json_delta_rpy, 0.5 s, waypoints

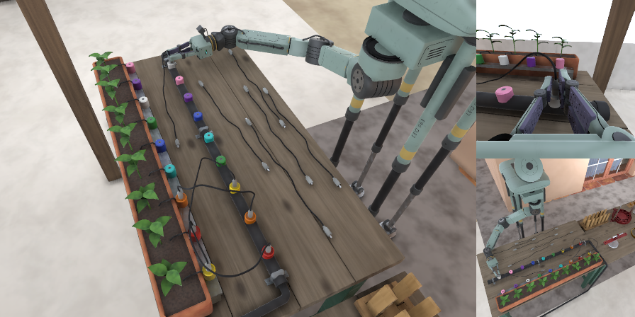R 694 -550 76, 100 8 -3, 8 -100 2, 11. Base. Camera 933 579 841, -26 -57 -78, -91 41 0

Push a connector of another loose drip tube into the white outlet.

{"arm": {"position": {"x": 0.4, "y": 0.9, "z": 2.0}, "rotation": {"roll": 0.6, "pitch": 0.3, "yaw": 0.4}, "grip": 0.00}, "base": {"forward": 0.1, "left": 0.1, "turn_left": 0.0}}
